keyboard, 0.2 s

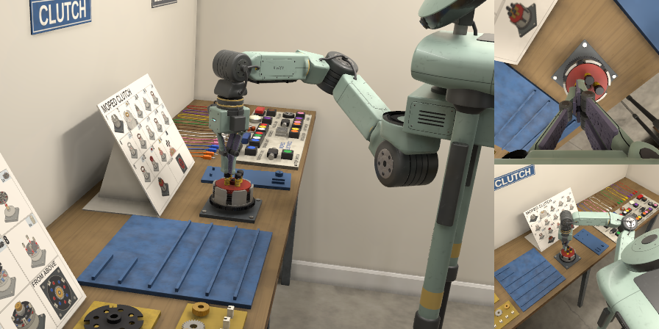R -20 486 1409, 0 100 0, 83 0 56, 0. Base. Camera 1426, 2 32 95, 100 -6 0

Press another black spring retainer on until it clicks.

> f11
